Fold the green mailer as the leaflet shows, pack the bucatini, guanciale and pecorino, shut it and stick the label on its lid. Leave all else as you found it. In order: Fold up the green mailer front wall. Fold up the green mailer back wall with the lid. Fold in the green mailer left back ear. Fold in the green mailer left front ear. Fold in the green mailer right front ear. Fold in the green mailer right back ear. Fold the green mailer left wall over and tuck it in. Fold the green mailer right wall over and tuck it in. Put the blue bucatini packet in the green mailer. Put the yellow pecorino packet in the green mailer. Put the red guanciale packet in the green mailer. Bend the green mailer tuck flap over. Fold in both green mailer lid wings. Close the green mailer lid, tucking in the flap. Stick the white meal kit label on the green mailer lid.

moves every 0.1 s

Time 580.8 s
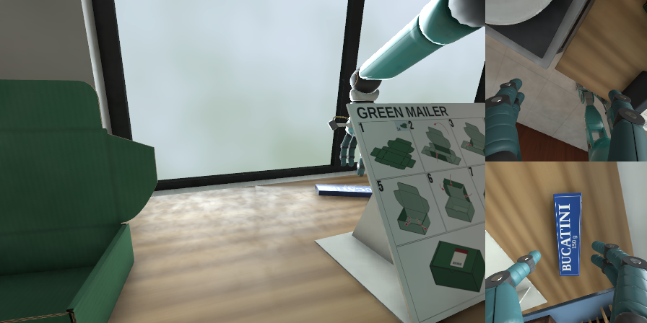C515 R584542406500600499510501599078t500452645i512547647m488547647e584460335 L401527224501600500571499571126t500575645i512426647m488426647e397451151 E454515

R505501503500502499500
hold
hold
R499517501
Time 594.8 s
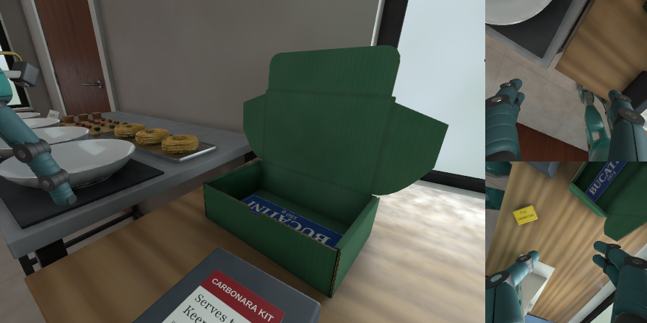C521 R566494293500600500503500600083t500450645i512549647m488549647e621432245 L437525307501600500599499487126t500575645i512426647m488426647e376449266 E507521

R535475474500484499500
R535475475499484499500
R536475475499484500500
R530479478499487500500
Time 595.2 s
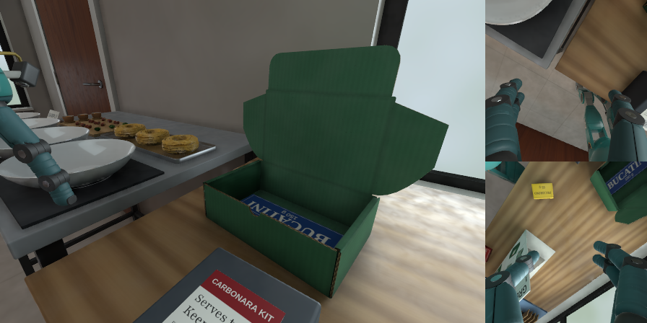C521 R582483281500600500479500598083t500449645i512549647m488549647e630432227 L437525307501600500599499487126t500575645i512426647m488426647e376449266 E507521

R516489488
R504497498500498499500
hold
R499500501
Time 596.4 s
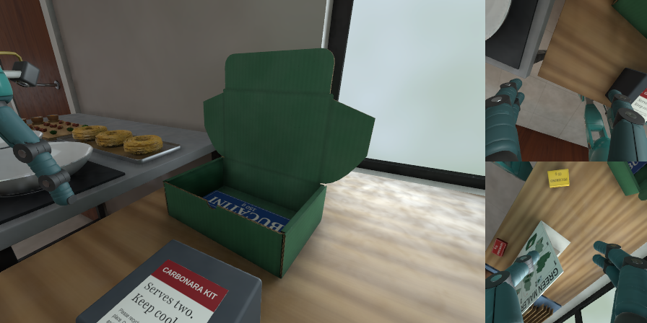C521 R584482280501600500475501597083t500449645i512549647m488549647e630433226 L437525307501600500599499487126t500575645i512426647m488426647e374449264 E507521

B483489435
B481488429
B480488426
B480489425
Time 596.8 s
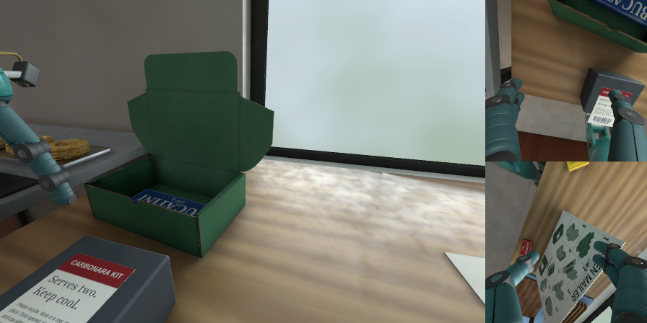C521 R584482280501600500475500597083t500449645i512549647m488549647e630433227 L437525307500600500599499487126t500575645i512426647m488426647e374449263 E507521

B480489424
B481489426
B482489431
B483490438
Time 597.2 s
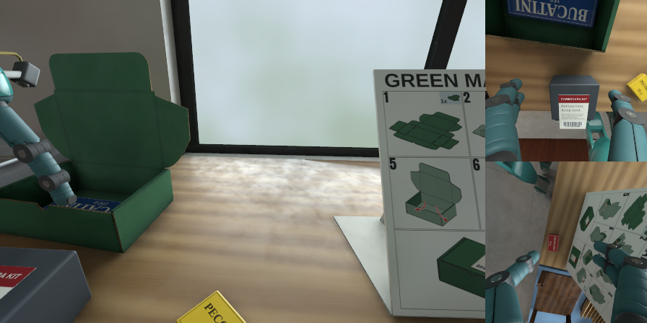C521 R584482280501600500475500597083t500449645i512549647m488549647e630433227 L437525307500600500599499487126t500575645i512426647m488426647e374449264 E507521

B486491445
B488492454
B491494465
B494496476
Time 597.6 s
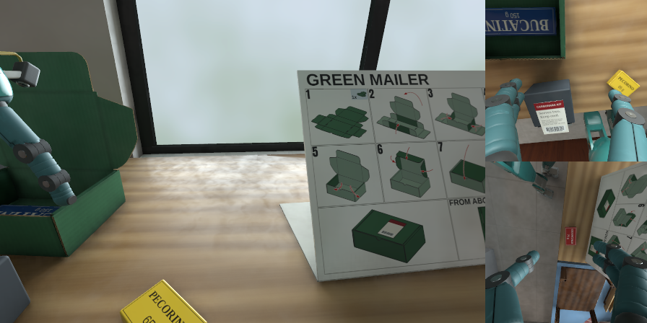C521 R584482280501600500475500597083t500449645i512549647m488549647e631433224 L437525307500600500599500487126t500575645i512426647m488426647e376449265 E507521

B497498488
hold
hold
hold
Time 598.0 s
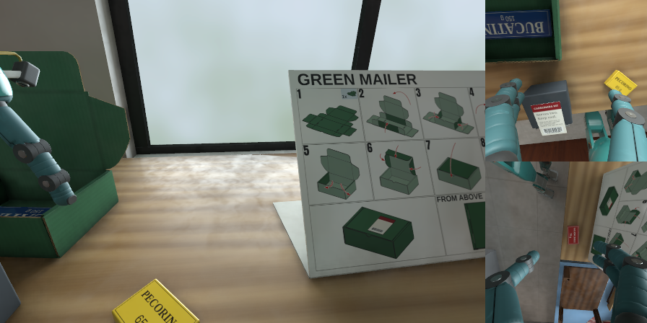C521 R584482280501600500475500597083t500449645i512549647m488549647e631433222 L437525307501600500599499487126t500575645i512426647m488426647e377449266 E507521

hold
hold
E498500
E481502
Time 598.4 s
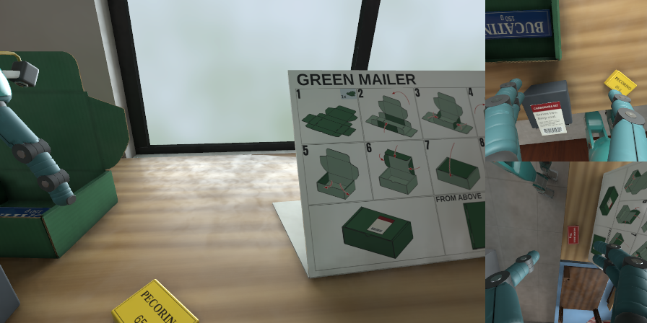C521 R584482280501600500475500597083t500449645i512549647m488549647e631433223 L437525306501600500599499488126t500575645i512426647m488426647e376449265 E506521

E451506
E417511
E388514
E371516
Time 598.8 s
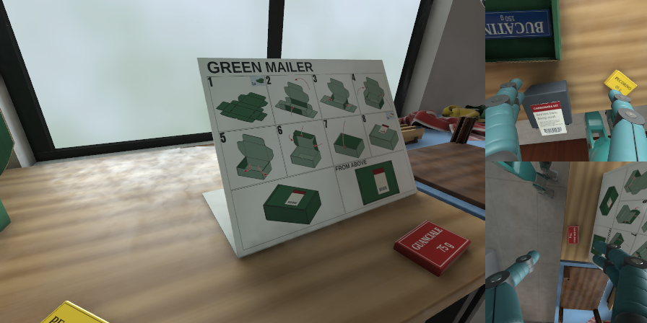C524 R560481306501600500442500581083t500449645i512549647m488549647e625432270 L414524278501600500597499524126t500575645i512426647m488426647e372448218 E486524

E368516
E382515
E409512
E445507
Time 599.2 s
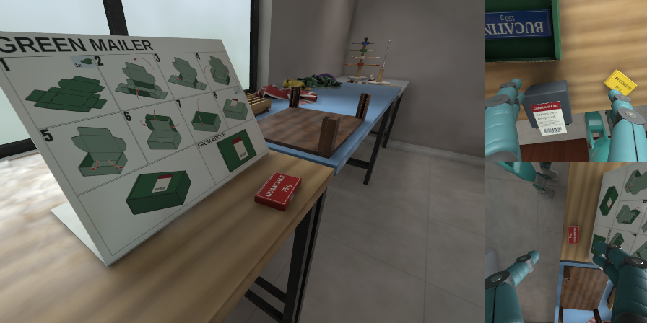C527 R517479325501600501410500544083t500449645i512549647m488549647e591431324 L401523231501600500575499567126t500575645i512426647m488426647e393447159 E457528

hold
hold
hold
hold
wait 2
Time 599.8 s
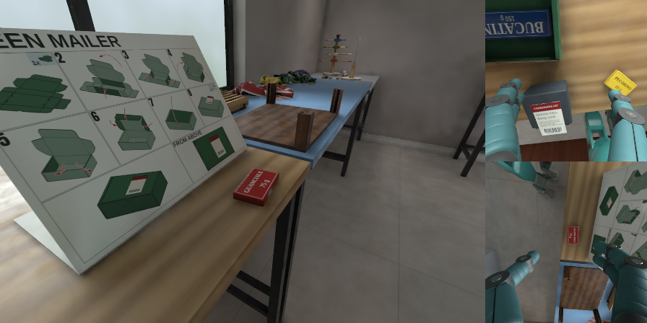C527 R512479326501600501408500539083t500449645i512549647m488549647e586431329 L401523226501600500571499571126t500575645i512426647m488426647e397447153 E454528

R500519505 L512505508500491500500t500495500i500505500m500504500
R499537511 L524509517500481500500t500488500i500512500m500512500
R499545513 L528511520500478500500t500488500m500512500
R499544513 L528510520500478500500t500490500i500510500m500511500
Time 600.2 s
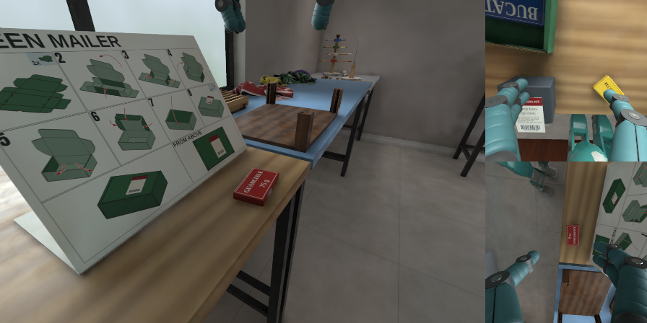C527 R512492330501600501408501539083t500449645i512550647m488549647e586434330 L410526231501600500553500585112t500565646i512436647m488436647e395449160 E454528

R499543512 L528510519500478500500t500493500i500511500m500511500
R499543511 L528511519500478500500t500494500i500511500m500511500
R499543512 L527511520500478500500t500494500i500511500m500511500e496507533
R498543512e492509506 L528511520500478500500t500494500i500504500m500504500e498507534
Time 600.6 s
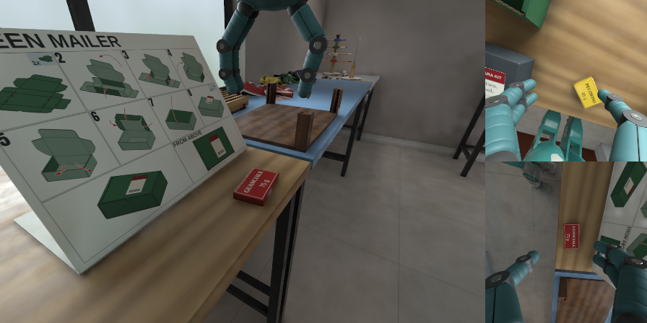C527 R511512335501600500408501539083t500449645i512550647m488549647e584439333 L422530240501600500523500597092t500557646i512448647m488448647e392453174 E454528

R499543512e491509506 L528510520500477500500t500493500i500504500m500504500e499509533
R499542512e490511507 L528510519500477500500t500493500i500503500e501510533
R499544512500501500500e489514508 L527511519500478500500t500498500i500505500m500506500e502512534
R499540511e489514507 L525509518500480500500i500502500m500502500e504511531
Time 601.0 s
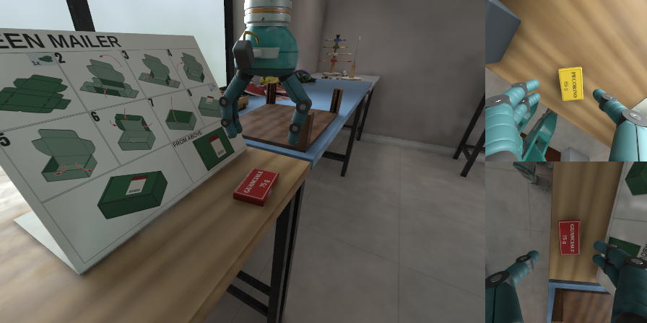C527 R511531340501600500408501539083t500449645i512550647m488549647e580444336 L435535248500600499489501599081t500550646i512452647m488452647e393457189 E454528

R500525507 L516506511500487500500t500501500e503507519
Lt500490500i500508500m500507500
Lt500497500i500500499m500499500
Lt500494500i500504500m500503500
